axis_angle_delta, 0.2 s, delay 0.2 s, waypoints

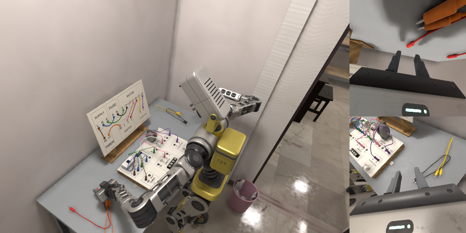R 306 -401 1018, 48 57 -66, 77 -64 0, 36. L 453 409 885, 78 -7 -62, 9 100 0, 36. Base. Camera -110 828 1960, 31 -71 -63, -86 -49 12

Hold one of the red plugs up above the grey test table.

right position: 0.0 0.0 0.0; rotation: -0.53 0.44 -0.72 0.2
left position: 0.2 0.1 -0.6; rotation: 0.00 -0.11 -0.99 6.5; gripper: 1.6
base: 0.0 0.0 0.0
